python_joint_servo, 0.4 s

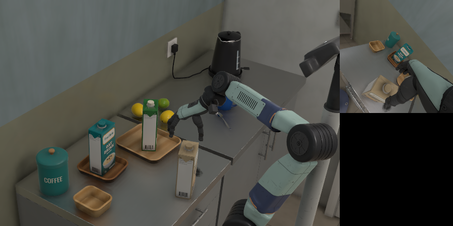R joints 30 -21 -37 109 17 64 -56, 176 -294 245, 0 -1 -100, 96 -28 0, 86, tips 15 -3 125, 21 97 125, 4 98 126, -12 98 122, -28 98 106. Camera 416 1130 1206, -11 -85 -52, -99 9 5
arm.servo_j([0.522, -0.370, -0.651, 1.906, 0.302, 1.124, -0.977])
arm.gripper.move(0.086)
arm.move_thumb(0.015, -0.003, 0.125)
arm.move_index(0.021, 0.097, 0.125)
arm.move_middle(0.004, 0.098, 0.126)
arm.move_ring(-0.012, 0.098, 0.122)
arm.move_little(-0.028, 0.098, 0.106)

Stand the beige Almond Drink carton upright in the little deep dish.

arm.servo_j([0.531, -0.396, -0.659, 1.935, 0.287, 1.130, -0.994])
arm.move_index(0.021, 0.098, 0.125)
arm.move_little(-0.028, 0.099, 0.105)
